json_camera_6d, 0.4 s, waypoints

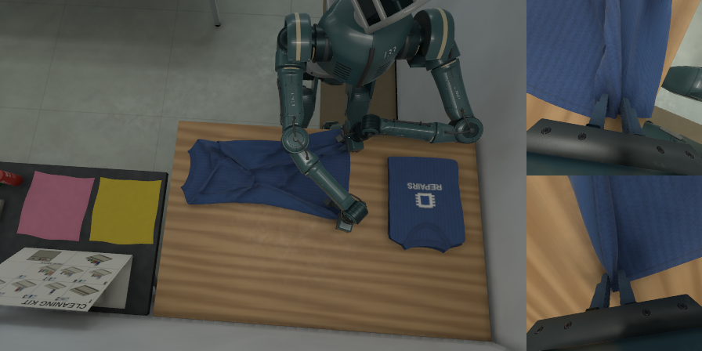R 298 164 1210, 1 23 97, 31 -93 21, 15. L 313 -123 1273, -26 24 94, -11 -97 22, 23. Base. Camera 2018, -1 -22 -98
{"right": {"position": [0.298, 0.164, 1.210], "rotation": [-0.952, -0.296, 0.079, 0.306, -0.928, 0.211], "gripper": 0.015}, "left": {"position": [0.313, -0.123, 1.273], "rotation": [-0.959, 0.048, -0.279, -0.112, -0.970, 0.215], "gripper": 0.023}, "base": [0.000, 0.000, 0.000]}

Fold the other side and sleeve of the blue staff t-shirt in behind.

{"right": {"position": [0.298, 0.164, 1.210], "rotation": [-0.952, -0.296, 0.079, 0.307, -0.928, 0.211], "gripper": 0.001}, "left": {"position": [0.313, -0.123, 1.273], "rotation": [-0.959, 0.047, -0.279, -0.110, -0.970, 0.215], "gripper": 0.009}, "base": [0.000, 0.000, 0.000]}
